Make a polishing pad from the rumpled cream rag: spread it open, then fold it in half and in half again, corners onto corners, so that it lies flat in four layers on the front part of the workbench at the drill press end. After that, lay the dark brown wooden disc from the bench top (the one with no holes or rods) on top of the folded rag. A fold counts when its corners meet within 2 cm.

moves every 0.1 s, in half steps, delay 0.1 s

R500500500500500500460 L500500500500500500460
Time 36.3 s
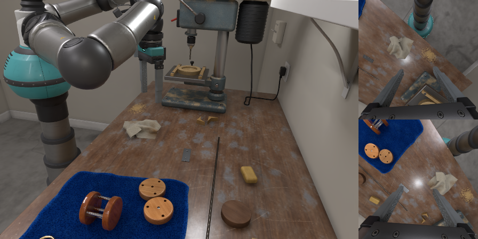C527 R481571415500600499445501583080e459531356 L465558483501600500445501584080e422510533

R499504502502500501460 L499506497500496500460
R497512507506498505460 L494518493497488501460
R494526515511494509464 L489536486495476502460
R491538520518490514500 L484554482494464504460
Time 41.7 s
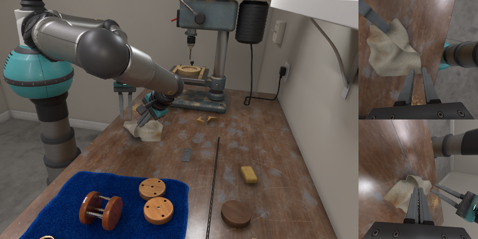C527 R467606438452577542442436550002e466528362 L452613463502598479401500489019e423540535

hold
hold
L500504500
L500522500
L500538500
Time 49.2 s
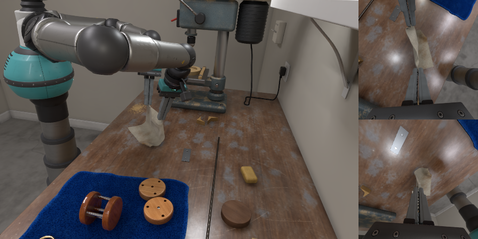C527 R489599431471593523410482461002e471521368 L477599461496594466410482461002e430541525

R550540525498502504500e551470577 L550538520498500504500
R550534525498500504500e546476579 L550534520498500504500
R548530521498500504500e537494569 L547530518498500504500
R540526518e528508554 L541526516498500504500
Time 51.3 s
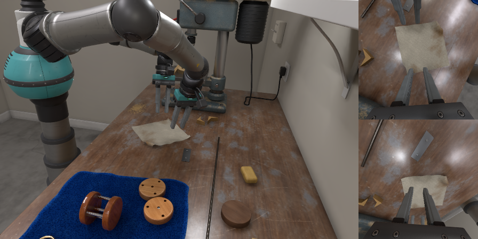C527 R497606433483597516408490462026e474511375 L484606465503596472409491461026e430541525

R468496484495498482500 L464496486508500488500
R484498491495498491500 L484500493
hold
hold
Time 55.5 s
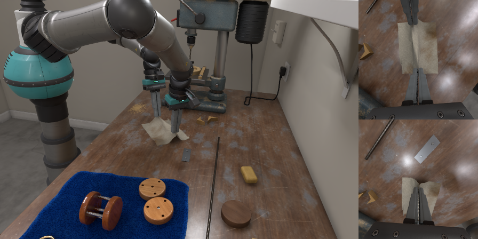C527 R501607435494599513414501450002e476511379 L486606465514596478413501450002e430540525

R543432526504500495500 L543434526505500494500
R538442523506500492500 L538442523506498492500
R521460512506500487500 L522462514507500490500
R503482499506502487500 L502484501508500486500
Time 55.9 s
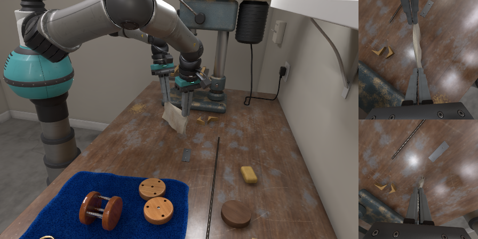C527 R508595439500599516414508450002e475507379 L493594470519596482414508450002e431533525

R479508484508502486500 L477506488507500484500
R462526472508500486500 L461524478506500485500
R452534465508500488500 L453534473508500488500
R454538466505500489500e458562433 L450538474509500491500
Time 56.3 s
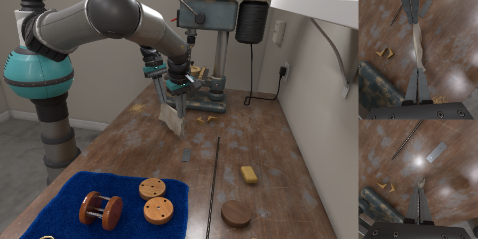C527 R502599435509597522415519451002e468514366 L486598465530594487415520451002e429533527

R458538472502500490500e462544448 L455536478507500490500
R465534476502500490500e475502478 L462534481506500492500
R469532477501500492500 L466532483505498494500
R469536475502500495500 L466536483504500495500
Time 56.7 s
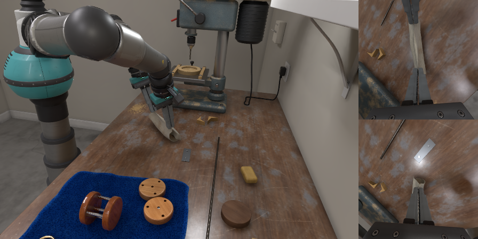C527 R493606431516595526417527451002e462517360 L478605461536593491417528452002e430535526

R473536477502500495500 L470536484504500495500
R480530480 L477530488
R487520485499500497518 L484522493501500498518
R493512490 L490512498501500498500
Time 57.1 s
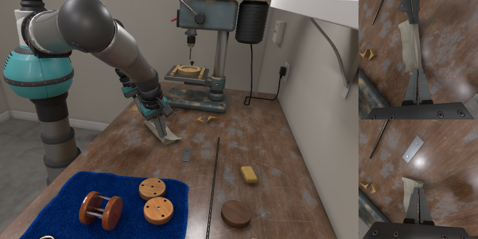C527 R488612428518594528418530452002e461515359 L473611458539592492417530453002e430539525

hold
hold
hold
R501498498
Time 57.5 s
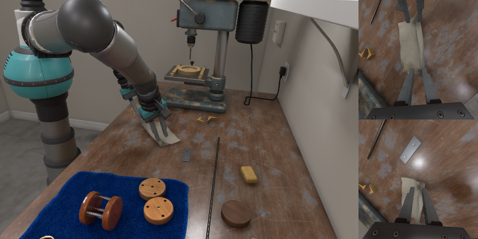C527 R488613428519594528418530452020e461515359 L472612458539592492418531453020e430540525

R501496498 L500496500
R500492500 L500492500
R499488502500504500514 L499486502500500500540
R500482504501512503500 L494480504499502502540
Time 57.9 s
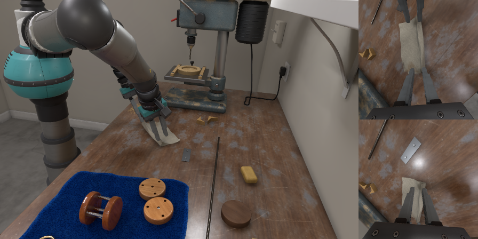C527 R488611427519594527417530453020e460513360 L472610458539592492418531453024e430539525

R500480509500522504500 L487474510498504504540
R499484517499536508500 L477470516498506504540
R497490523499550513500 L467470520498508505538
R494494524498560514500 L463472525498508505500
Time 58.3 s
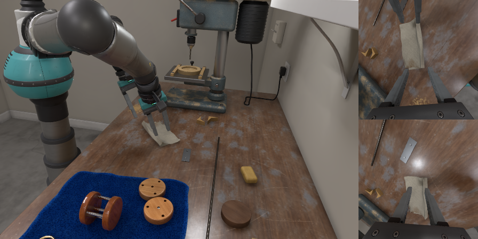C527 R488608430520595523408526470034e461516359 L468605460537592490415529455056e429536528

R495498522497564516500e504662502 L462474527497508507500
R495500522497566516500 L457476527497510507500
R495498526497566516500 L457474527495510506500
R495498526497568516500 L458474530495510506500e461474538
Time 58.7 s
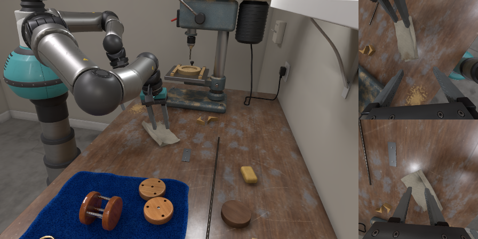C527 R487607436516598511403513522034e463552363 L459598467531594484411523461080e420531539

R495500526497568516500 L458474530497510507500
R495500526497568516500e529540557 L457474527497512507500
R495498526496566518500e535512549 L458476525496512509500
R498496523497562516500e533496539 L460476526497510507500
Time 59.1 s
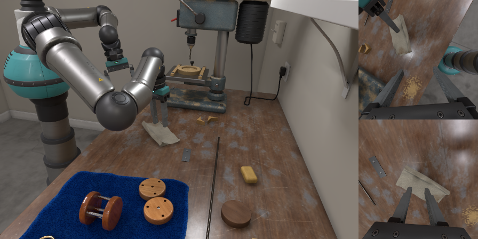C527 R486606442507600503424504565034e469562375 L449593472525595479407517468080e412526547

R497498521497556512500e526490529 L465478524497508507500
R497500516498542510500e520488520 L473484516498506505500
R500498511499528506500e513486510 L484490511
R500500504501514503500e505490502 L493496506499502502500
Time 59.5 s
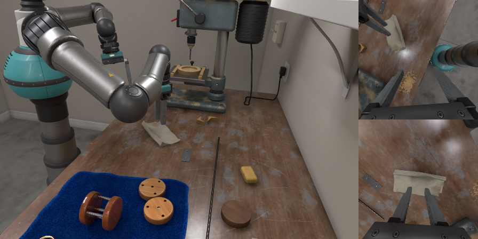C527 R486606446500600500448500586034e473560380 L444589476521595477405514472080e405524552

hold
hold
hold
R497504501500500500540
R494510499500500500540
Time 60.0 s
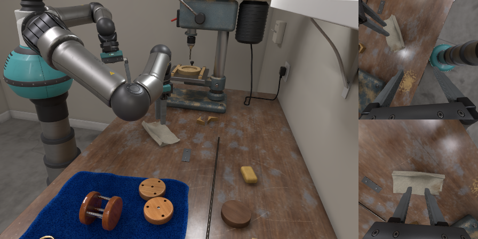C527 R486606446500600500450500587035e473559380 L443589477520595476405513472080e404524552

R489516500500498500540
R487520501500498500532
R486522502500498500500
R487524501500498500500
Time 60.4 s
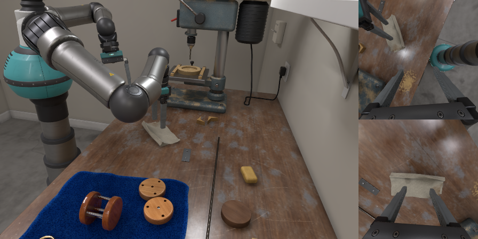C527 R484609446500600500449500586066e473560379 L443589477520595476405513472080e404524552

R487524499500498500500
R488526497500498500500
R489524495500496500500
R489520495500494500500
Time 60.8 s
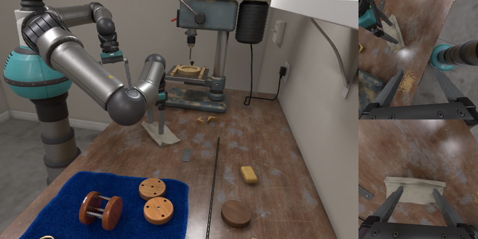C527 R480615446500600500448500585080e471562378 L443589477520595476405513472080e404524552

R487516494500492500500
R485512494500492500500
R489506495500494500500
R493500497500496500500
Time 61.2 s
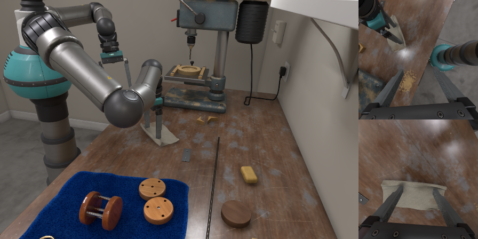C527 R478618444500600500443500582080e470562377 L443589477520595476405513472080e404524552

R498486499
R504472502499500502495
R512464503500502500500
R518464504500504500500
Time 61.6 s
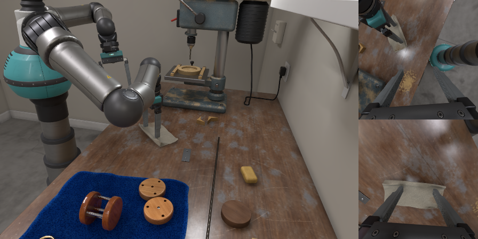C527 R478614444500600500443500582080e471561377 L443589477520595476405513472080e404524552

R523468503500506500500
R524472504500506500500
R521478503500504500500
R514484502500502500495
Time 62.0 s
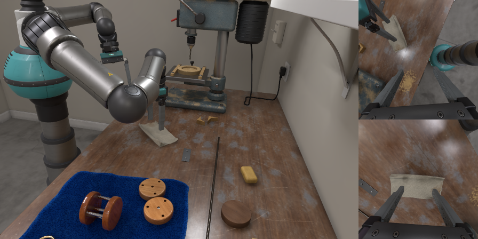C527 R483607445500600500446500584075e473559379 L443589477520595476405513472080e404524552

R508492501500502500500
R504498502500502500495
hold
R500500500500500500495
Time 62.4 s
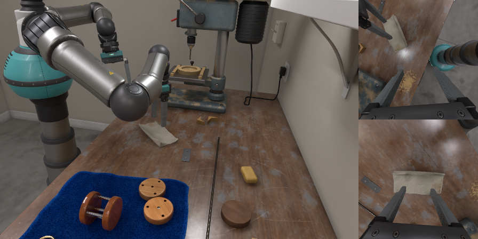C527 R484606445500600500447500585065e473559379 L443589477520595476405513472080e404524552

hold
R500500500500500500495
hold
R500500500500500500495
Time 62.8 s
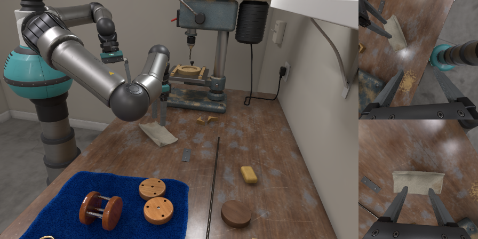C527 R484606445500600500447500585055e473559379 L443589477520595476405513472080e404524552

hold
R500500500500500500495
hold
R500500500500500500495
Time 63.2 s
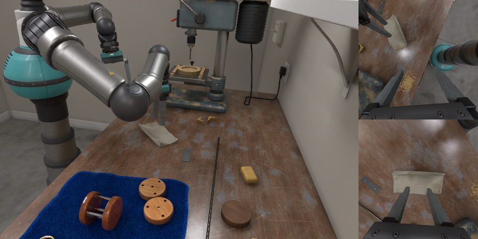C527 R484606445500600500447500585045e473559379 L443589477520595476405513472080e404524552

hold
R500500500500500500495
R500504500
R498520499500496500500
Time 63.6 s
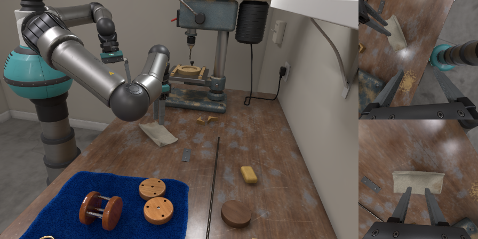C527 R484606445500600500447500585035e473559379 L443589477520595476405513472080e404524552

R496538498500494500500
R496548498500496500500
R497550501500496500500
R499542502
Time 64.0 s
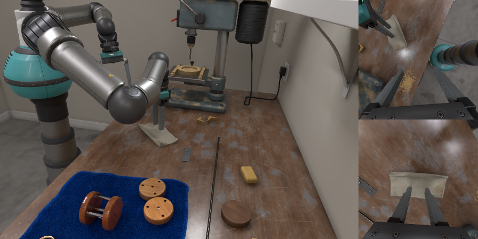C527 R483614445500600500444500583035e471562379 L443589477520595476405513472080e404524552

R500532500
R500520500
R498516499500500500497
R498514499
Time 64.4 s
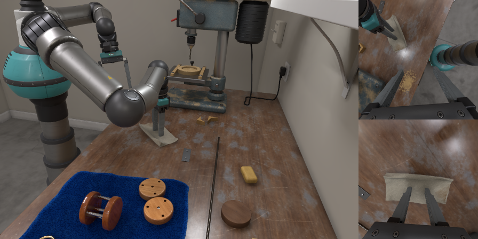C527 R483618445500600500443500582035e471563379 L443589477520595476405513472080e404524552

R498510499
R499508497
R499508497499500502495
hold
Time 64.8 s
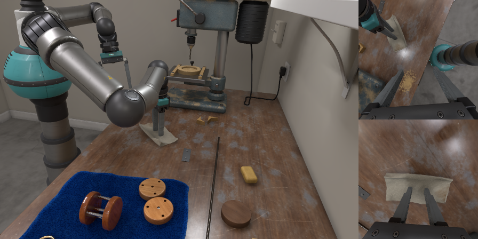C527 R484618445500600500443500582028e471563378 L443589477520595476405513472080e404524552

R498506499500500500495
hold
R498508499499500502495
hold
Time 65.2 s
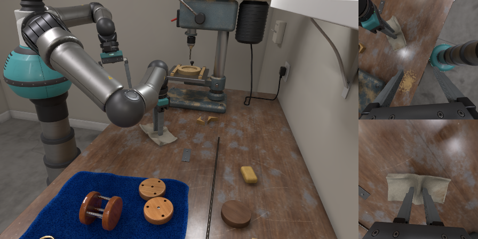C527 R483618445500600500443500582019e471563378 L443589477520595476405513472080e404524552

R498508499500500500495
R498508499500500500500
R498508499499500502495
hold
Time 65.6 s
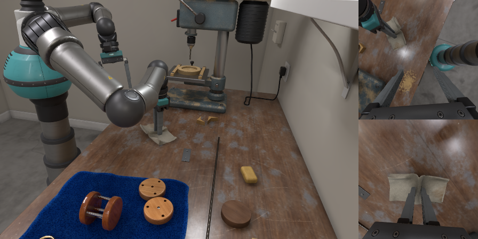C527 R483618445500600500443500582010e471563379 L443589477520595476405513472080e404524552

R498506499500500500497
hold
R498508499
R498508499499500502500
R498508499499500502497
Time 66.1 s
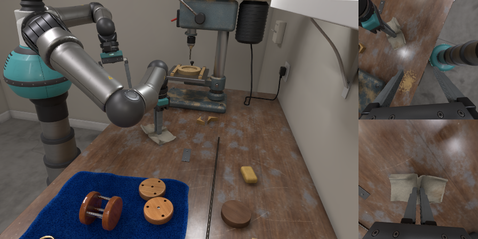C527 R483618445501600500443500582007e471563378 L443589477520595476405513472080e404524552

hold
hold
R495496502
R493482506
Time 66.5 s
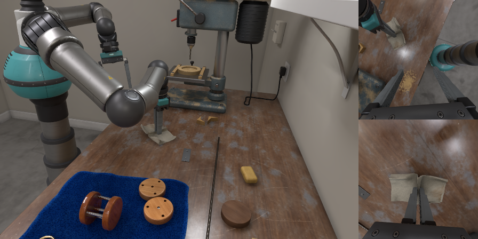C527 R483618445500600500443500582006e471563379 L443589477520595476405513472080e404524552

R489460515500500500505
R485440524
R481428533502500501500e529478533
R477426536503500503500e536460531
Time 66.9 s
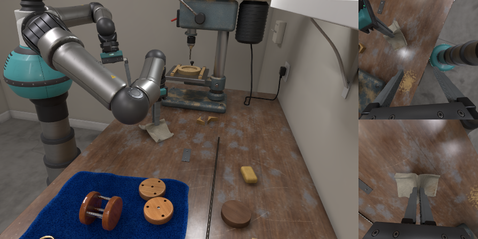C527 R480606450500600501443500582006e475561383 L443589477520595476405513472080e404524552

R475432537505500504500e534460528
R477444531508500506500
R489464515513500510500
R503484497518500513500
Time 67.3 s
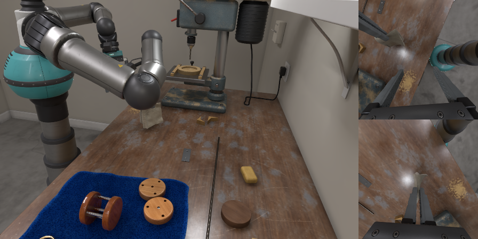C527 R476594456496600506443493582006e479555387 L443589477520595476405513472080e404524552

R517508477523500517500
R525524463529500519500
R531532455532500521500
R534534454535500520500
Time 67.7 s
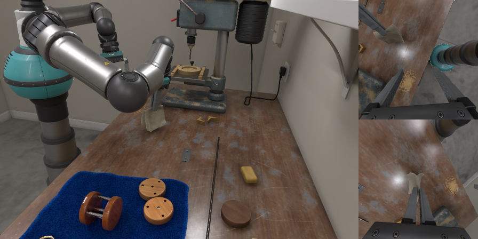C527 R480598449481595526446468578006e470549370 L443589477520595476405513472080e404524552

R533536456533502519500
R531536459531502518500
R530536463529500517500
R525538468527500514500
